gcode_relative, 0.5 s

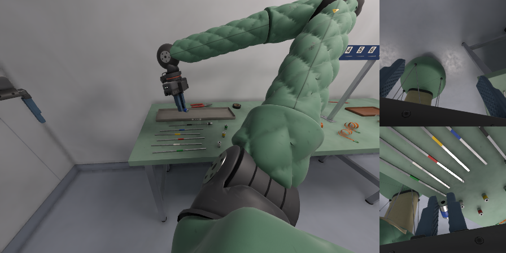R 385 -524 976, -27 2 -96, -7 -100 0, 15. L 636 -89 1041, 0 0 -100, 0 -100 0, 110. Camera 101 -82 1230, 40 -73 -56, -88 -48 0

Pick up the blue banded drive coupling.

T1 G91 G1 X72.9 Y53.0 Z11.1 A0.2 B-0.2 C11.7 S0.0
T2 G91 G1 X0.1 Y0.7 Z0.0
